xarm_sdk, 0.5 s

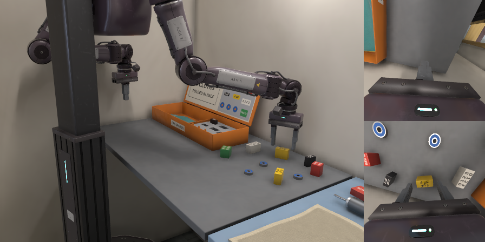R 445 -479 856, 0 0 -100, -19 98 0, 64. L 256 222 951, 0 0 -100, -100 9 0, 0. Base. Camera -625 -993 1278, 69 67 -29, 70 -72 1
right.set_servo_cartesian([444.8, -478.7, 856.0, -180.0, -0.1, -169.1])
right.set_gripper_position(498)
left.set_servo_cartesian([255.6, 221.6, 951.3, -179.9, 0.0, -94.9])
left.set_gripper_position(0)
base.move(0.0, 0.0, 0.0)

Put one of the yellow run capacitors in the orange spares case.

right.set_servo_cartesian([444.9, -478.8, 838.0, -180.0, -0.1, -169.1])
left.set_servo_cartesian([255.6, 221.8, 951.3, -179.9, 0.1, -94.9])
left.set_gripper_position(25)
base.move(0.0, 0.1, 0.0)
